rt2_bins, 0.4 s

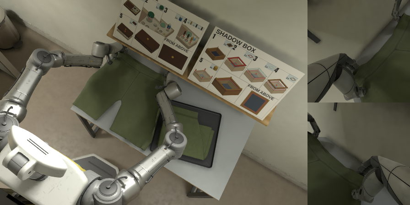R 819 -133 833, 5 23 -97, 96 25 11, 44, tips 14 20 134, 25 81 135, 6 80 135, -11 80 131. L 827 201 829, 11 0 -99, -93 34 -10, 45, tips 14 -20 134, 25 -81 135, 7 -80 136, -12 -80 132. Base. Camera 140 -307 2322, 33 10 -94, 50 -86 8

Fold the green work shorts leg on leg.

0 128 128 128 128 128 128 150 128 128 128 128 128 128 128 128 128 128 128 128 127 128 129 128 128 128 150 128 128 128 128 129 128 128 128 128 128 128 128 128 128 128
